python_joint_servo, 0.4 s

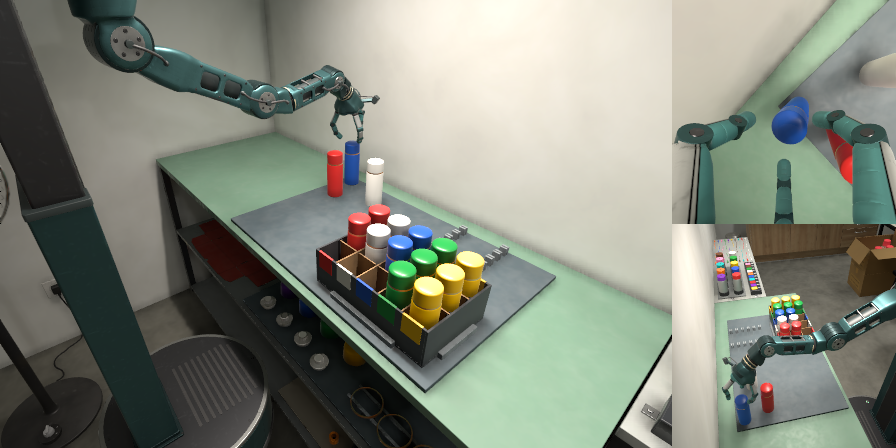R joints -4 56 46 12 -48 165, 767 78 204, 25 7 -97, -93 -26 -25, 75, tips 0 -46 152, 40 23 152, -40 23 152. Torso joints 675. Base. Camera -98 -920 632, 53 67 -52, 78 -62 0
arm.servo_j([-0.078, 0.982, 0.797, 0.215, -0.845, 2.881])
arm.gripper.move(0.075)
arm.move_thumb(0.000, -0.046, 0.152)
arm.move_index(0.040, 0.023, 0.152)
arm.move_middle(-0.040, 0.023, 0.152)
torso.move(0.675)
base.move(0.000, 0.000, 0.000)

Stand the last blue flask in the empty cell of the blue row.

arm.servo_j([-0.078, 0.974, 0.728, 0.231, -0.769, 2.858])
arm.gripper.move(0.066)
arm.move_thumb(0.000, -0.041, 0.152)
arm.move_index(0.036, 0.021, 0.152)
arm.move_middle(-0.036, 0.021, 0.152)
